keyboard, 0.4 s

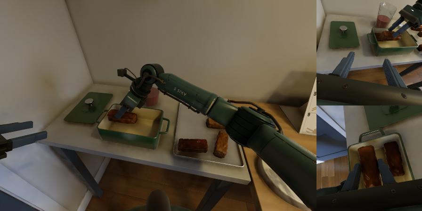R -146 372 405, -61 79 1, 18 13 98, 39. L -353 309 260, 43 49 75, 87 1 -50, 65. Base. Head 0 40. Camera 1268, 0 64 77, 100 0 0

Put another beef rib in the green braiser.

R> a19 f29 s13 k12 j3 x9
